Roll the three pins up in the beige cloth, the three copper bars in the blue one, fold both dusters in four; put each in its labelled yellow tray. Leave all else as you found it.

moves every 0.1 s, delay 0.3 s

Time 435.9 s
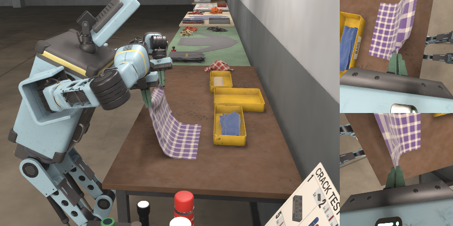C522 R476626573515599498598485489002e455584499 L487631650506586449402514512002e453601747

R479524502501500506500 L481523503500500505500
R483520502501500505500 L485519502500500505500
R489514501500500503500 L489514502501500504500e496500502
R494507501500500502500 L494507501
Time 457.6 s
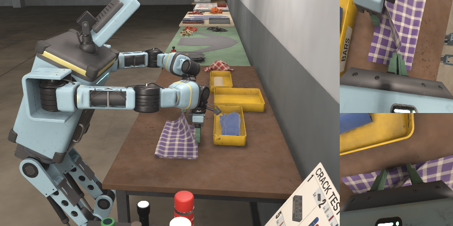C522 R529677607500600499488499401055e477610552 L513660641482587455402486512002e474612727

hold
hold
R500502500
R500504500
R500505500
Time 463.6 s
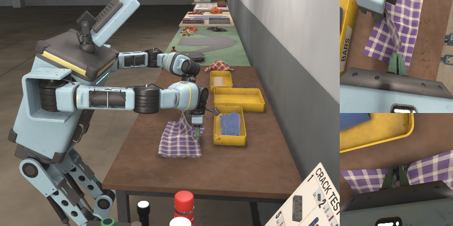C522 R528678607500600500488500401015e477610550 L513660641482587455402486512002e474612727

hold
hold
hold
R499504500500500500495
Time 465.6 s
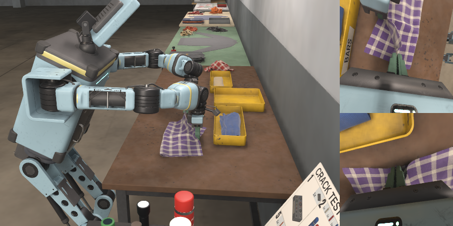C522 R528678607501600500488500401003e477610550 L516662641481588456402486514002e476613725

L516515499501503499500
L514517499501504500500
L513517498501504500500
L511514498501503500500
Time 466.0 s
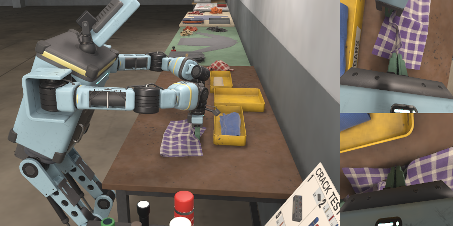C522 R528678607501600500488500401003e477610550 L524668641479588458403486519002e480616719

L507510498501502499500
L503506499
L501502500500501500500
hold
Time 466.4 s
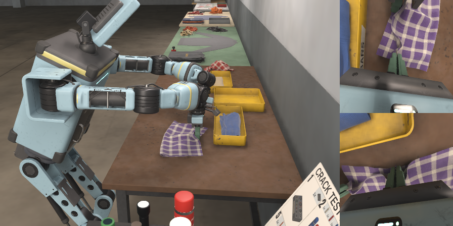C522 R528678607501600500488500401003e477610550 L529674640477589460404486524002e483619712

hold
hold
L500500500500500500514
L500500500500500500513
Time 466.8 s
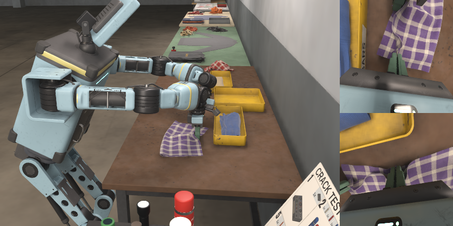C522 R528678607501600500488500401003e477610550 L530676640477589461404486525002e483619711

hold
hold
hold
hold
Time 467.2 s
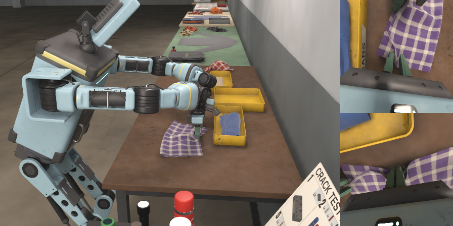C522 R528678607501600500488500401003e477610550 L530676640477589461404486525015e483619711

L508497499
L515493499500499500508e505493490
L513483505502494497500e501486503
L505475512505489494508e494482519
L494476512506487494500e490483525
L486483507505486497500e490486522
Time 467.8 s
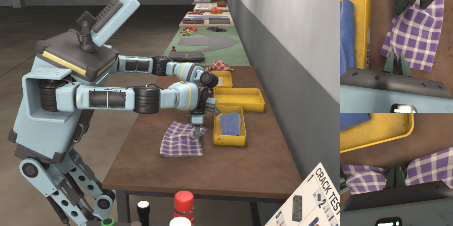C522 R528678607501600500488500401003e477610550 L533674640477589461404486525019e484618709

L483490503505485500500
L484492501505484502505
L483494500506483503500
L481495500506483503503
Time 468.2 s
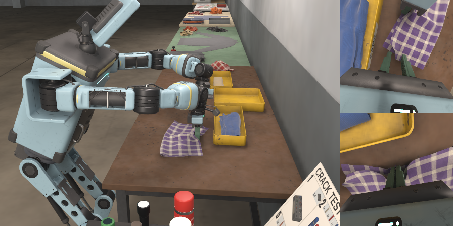C522 R528678607501600500488500401003e477610550 L532665644489593464401492509027e481611718

L479496499506483503500
L478496498506483503503
L479496497505484503500
L480497496505483503500e499490501
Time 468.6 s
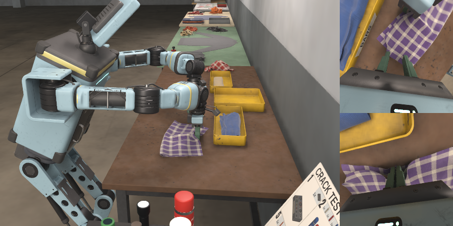C522 R528678607501600500488500401003e477610550 L523662644495596471402489481035e479608722

L480497495506483503500
L481497493506483503505
L480500491505483503500
L481499489504483502504
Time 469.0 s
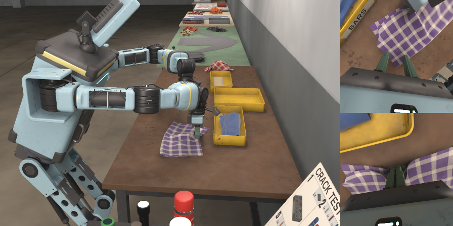C522 R528678607501600500488500401003e477610550 L514660643498598478411488455038e478605723

L482500488504483501500
L483501487505483501500
L484502485505483501500
L485502484505483501506
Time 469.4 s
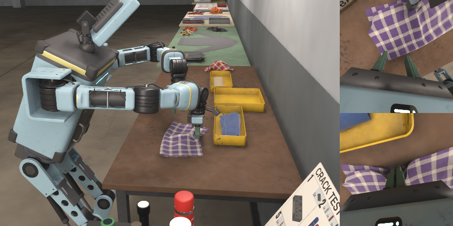C522 R528678607501600500488500401003e477610550 L506659639499599486426490434047e479602720

L486503485504482501500e509494480
L487503485504483501500e509495479
L487504483504483502500e509496477
L487505481503483502500
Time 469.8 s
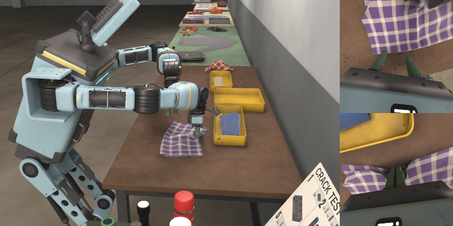C522 R528678607501600500488500401003e477610550 L498660633501600493446495416053e483601713

L488507474502484501500
L488511468501485500503
L491510471500488500500
L495508479499491500500
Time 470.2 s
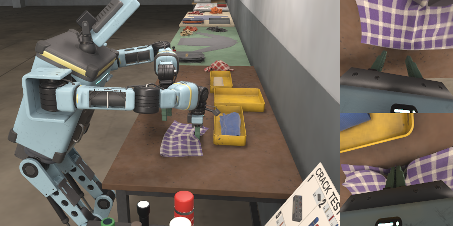C522 R528678607501600500488500401003e477610550 L493661626500600499469499405053e487599704

L498505489499495500500
L500502496
hold
hold
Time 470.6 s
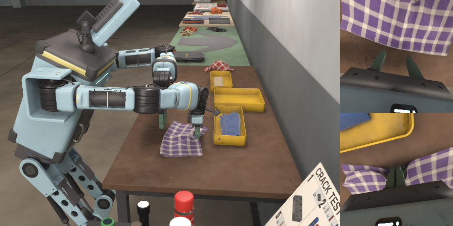C522 R528678607501600500488500401003e477610550 L488665614500600500487500401056e490601691

hold
hold
L501506500
L501513500
L502521501
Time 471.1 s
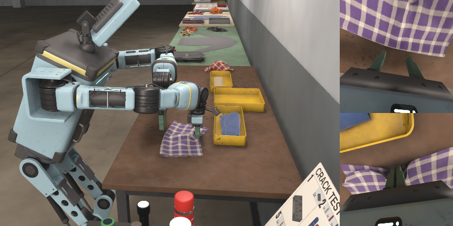C522 R528678607501600500488500401003e477610550 L488666613500600500488500401056e491602691

L503525501e501510498
L503523501501500500500
L502516500
L501508500
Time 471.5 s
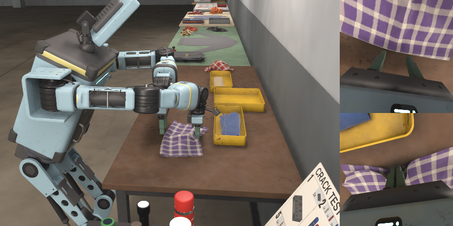C522 R528678607501600500488500401003e477610550 L489673613500600500488500401056e491605690

L500503500500500500497
hold
L501500500500500500490
hold
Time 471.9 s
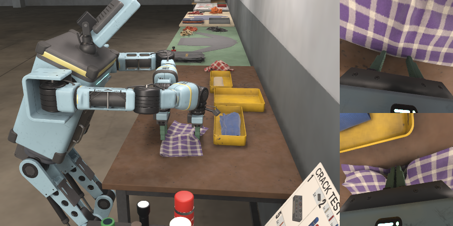C522 R528678607501600500488500401003e477611550 L489678613500600501488501401056e491608689

L500500500500500500510
L500500500
hold
hold
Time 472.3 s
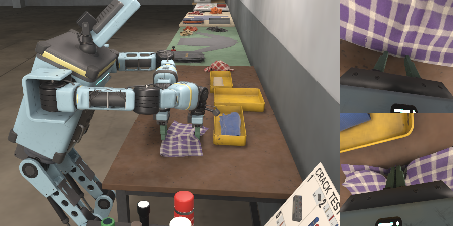C522 R528678607501600500488500401003e477611550 L490678613500600501488501401046e491608689

hold
L501502500
hold
L500502500
L500502500
L500502500
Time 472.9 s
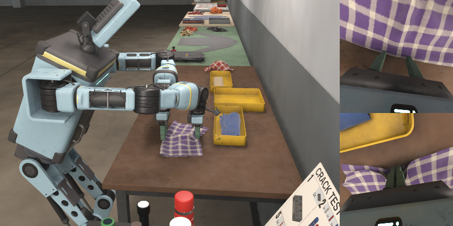C522 R528678607501600500488500401003e477611550 L490679613500600501488501401055e491608689

L500502500
L500502500
L500502500
L500502500
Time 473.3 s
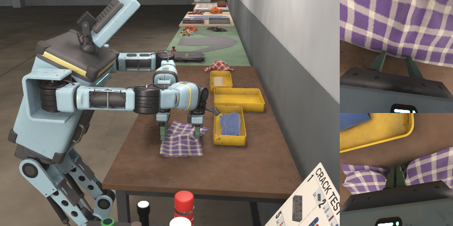C522 R528678607501600500488500401003e477611550 L490679613500600501488501401055e491608689

L500503500
hold
hold
hold
L500503500
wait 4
L500504500500500500496
hold
L500503500500500501496
hold
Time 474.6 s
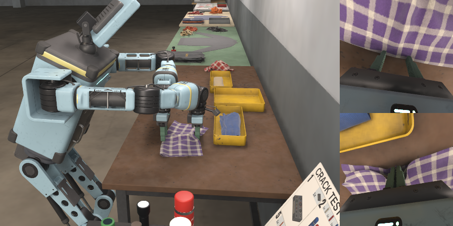C522 R528678607501600500488500401003e477611550 L490680613500600500488500401055e491609689

L500504501500500500496
hold
hold
hold
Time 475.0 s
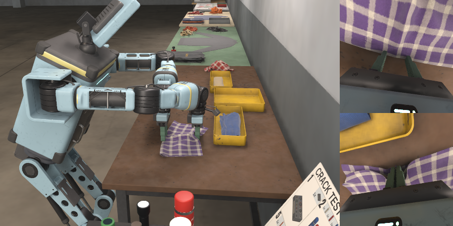C522 R528678607501600500488500401003e477611550 L490680613500600500488500401052e491609689

L500503500501500501496
hold
hold
L500504501
